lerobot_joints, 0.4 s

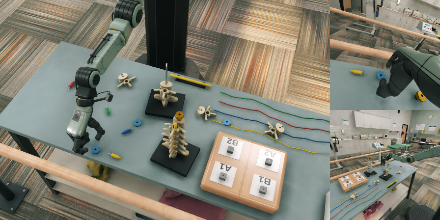R joints 12 49 40 10 -47 15, 896 -106 26, 17 30 -94, 91 -42 3, 28, tips 22 24 128, 22 89 130, 8 53 89, -14 49 80. Torso joints 574. Base. Camera 1452 271 1097, -58 -10 -81, -18 98 1
{"j1.pos": 11.9, "j2.pos": 49.2, "j3.pos": 40.0, "j4.pos": 9.9, "j5.pos": -47.2, "j6.pos": 15.5, "grip.pos": 25, "thumb_x.pos": 22.2, "thumb_y.pos": 23.6, "thumb_z.pos": 128.2, "index_x.pos": 22.0, "index_y.pos": 89.2, "index_z.pos": 130.0, "middle_x.pos": 8.3, "middle_y.pos": 52.7, "middle_z.pos": 89.3, "ring_x.pos": -13.6, "ring_y.pos": 48.7, "ring_z.pos": 79.6, "t1.pos": 574.5, "forward.pos": 0.0, "left.pos": 0.0, "turn_left.pos": 0.0}

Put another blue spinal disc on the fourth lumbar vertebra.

{"j1.pos": 10.8, "j2.pos": 51.9, "j3.pos": 29.5, "j4.pos": 10.1, "j5.pos": -39.2, "j6.pos": 15.2, "grip.pos": 24, "thumb_x.pos": 22.3, "thumb_y.pos": 23.6, "thumb_z.pos": 128.1, "index_x.pos": 22.0, "index_y.pos": 89.3, "index_z.pos": 130.5, "middle_x.pos": 8.3, "middle_y.pos": 52.4, "middle_z.pos": 88.8, "ring_x.pos": -13.6, "ring_y.pos": 48.7, "ring_z.pos": 79.7, "t1.pos": 574.5, "forward.pos": 0.0, "left.pos": 0.0, "turn_left.pos": 0.0}
